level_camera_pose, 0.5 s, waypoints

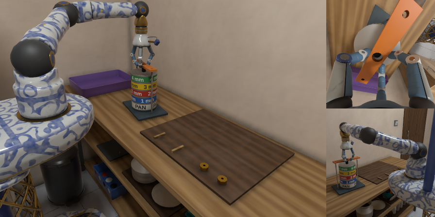R -98 295 1122, 1 100 -2, -88 0 -48, 41, tips 0 -34 147, 20 16 145, -20 16 145. Base. Camera 553, 1 43 90, 100 -3 0
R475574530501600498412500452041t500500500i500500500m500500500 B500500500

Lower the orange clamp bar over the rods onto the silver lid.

R476577531501600498412500452025t500510497i499493499m501495499
